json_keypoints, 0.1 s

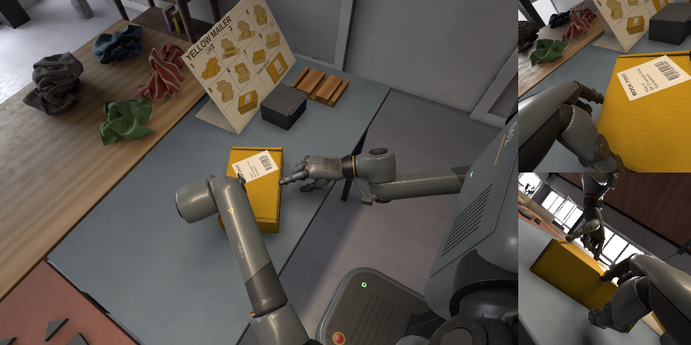R 446 -78 49, 54 27 -79, 71 35 61, 28, tips 21 25 124, 28 94 127, 6 44 75, -13 40 67. L 571 76 77, -24 -19 -95, -90 42 14, 72, tips 17 13 122, 29 -107 123, 6 -44 75, -13 -40 67. Base. Camera 230 311 794, 37 -41 -83, -83 -55 -10
{"right": {"points": [380.7, -110.8, 144.7, 428.8, -86.2, 34.9, 462.8, -69.4, 64.0], "thumb": [21.0, 24.6, 124.1], "index": [27.8, 94.2, 126.9], "middle": [5.6, 43.8, 74.5], "ring": [-13.1, 39.9, 66.8]}, "left": {"points": [599.9, 98.6, 190.9, 529.7, 95.6, 83.2, 612.2, 56.9, 69.9], "thumb": [17.2, 13.4, 121.7], "index": [29.1, -106.6, 123.2], "middle": [5.6, -43.9, 74.9], "ring": [-13.1, -40.3, 66.7]}, "base": [0.0, 0.0, 0.000]}

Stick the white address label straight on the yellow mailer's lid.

{"right": {"points": [379.9, -110.0, 136.0, 432.3, -84.1, 28.1, 467.4, -66.5, 61.7], "thumb": [20.9, 24.0, 124.3], "index": [28.6, 101.2, 124.6], "middle": [5.6, 44.1, 74.3], "ring": [-13.3, 39.9, 66.9]}, "left": {"points": [598.1, 96.9, 186.8, 529.2, 93.0, 78.9, 609.2, 54.8, 66.3], "thumb": [18.8, 11.3, 122.3], "index": [29.1, -103.8, 124.2], "middle": [5.6, -43.9, 75.0], "ring": [-13.3, -40.3, 66.8]}}
